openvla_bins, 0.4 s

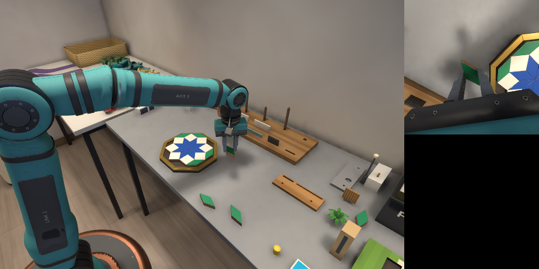R 106 51 885, 5 81 59, -100 7 -2, 28. Base. Camera 637, -5 -80 -59

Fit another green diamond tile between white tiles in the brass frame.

88 101 171 129 142 137 56 128 128 128
